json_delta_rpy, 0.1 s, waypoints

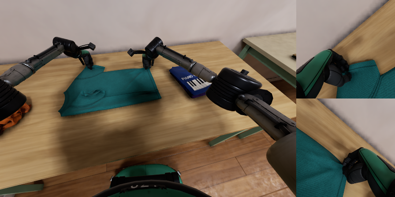R 700 -36 14, -1 0 -100, 99 13 -1, 0, tips 17 49 117, 22 61 124, 4 60 123, -12 61 122, -28 63 110. L 740 314 16, 0 -1 -100, -100 -10 0, 14, tips 15 -32 124, 21 -61 126, 4 -61 125, -12 -63 121, -28 -63 109. Base. Camera 144 -5 462, 59 -5 -81, -7 -100 1

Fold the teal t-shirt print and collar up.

{"right": {"position": {"x": -2.8, "y": 0.3, "z": -1.5}, "rotation": {"roll": 0.2, "pitch": 0.1, "yaw": -0.2}, "thumb": {"thumb_x": 3.0, "thumb_y": 22.0, "thumb_z": -13.0}, "index": {"index_x": -2.0, "index_y": -23.7, "index_z": -8.6}, "middle": {"middle_x": 0.7, "middle_y": -11.9, "middle_z": -3.6}, "ring": {"ring_x": 0.0, "ring_y": -5.0, "ring_z": 0.0}, "little": {"little_x": 0.0, "little_y": -5.2, "little_z": 0.0}}, "left": {"position": {"x": -2.8, "y": 0.2, "z": -0.5}, "rotation": {"roll": -0.1, "pitch": 0.2, "yaw": 0.1}, "grip": 0.00, "thumb": {"thumb_x": 0.0, "thumb_y": -5.7, "thumb_z": 0.0}, "index": {"index_x": 0.0, "index_y": 10.0, "index_z": -0.1}, "middle": {"middle_x": 0.0, "middle_y": 7.9, "middle_z": 0.0}, "ring": {"ring_x": 0.0, "ring_y": 7.5, "ring_z": 0.0}, "little": {"little_x": -0.1, "little_y": 9.4, "little_z": 0.0}}, "base": {"forward": 0.8, "left": 0.0, "turn_left": 0.0}}
